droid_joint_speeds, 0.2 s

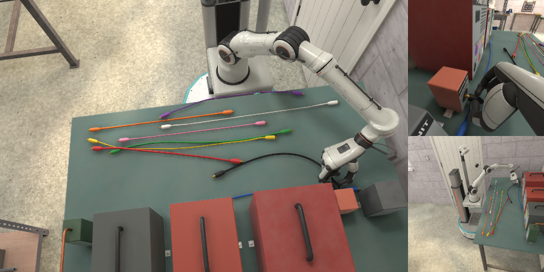R joints -39 43 65 -78 100 123, 731 279 836, 53 -3 -85, -6 -100 0, 4, tips 23 48 154, 25 84 157, 9 64 89, -14 61 80, -31 59 72. Torso joints 310. Base. Camera 963 -173 2021, -40 -1 -92, 13 99 -7

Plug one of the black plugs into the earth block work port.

[0.01, 0.03, -0.05, -0.01, 0.01, -0.03, 1.00, 0.000, 0.000, 0.000, 0.000, 0.000, 0.000, 0.000, 0.000, 0.000, 0.000, 0.000, 0.000, 0.000, 0.000, 0.000, 0.000, 0.000, 0.000, 0.00]
